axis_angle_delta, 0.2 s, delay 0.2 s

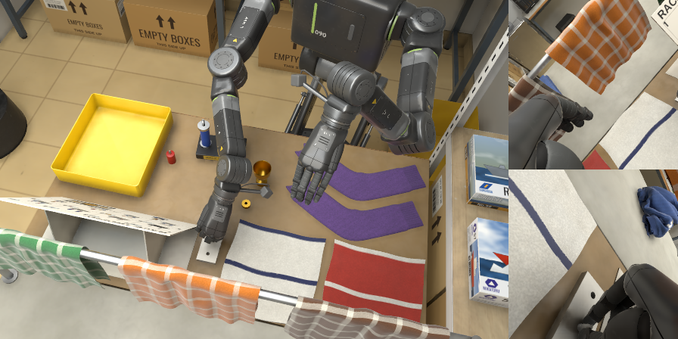R 703 -42 28, 11 -29 -95, 94 34 0, 0, tips 15 38 124, 16 53 126, 6 44 67, -10 40 60, -21 39 54. L 584 157 342, 0 0 -100, -100 0 0, 96, tips 15 12 123, 21 -106 124, 4 -106 125, -13 -107 122, -28 -104 102. Base. Camera 1098 304 1173, -47 -26 -84, -50 87 1

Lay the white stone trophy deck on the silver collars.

right position: -0.1 0.1 0.7; rotation: -0.07 0.98 0.19 0.2; gripper: 0.0; thumb: 0.3 2.7 -1.3; index: 0.6 -2.9 -1.5; middle: 0.0 0.0 -0.3; ring: 0.0 0.1 -0.2; little: 0.0 0.0 -0.2
left position: 0.0 0.0 0.0; rotation: 0.98 0.18 0.08 0.1
base: 0.0 0.0 0.0
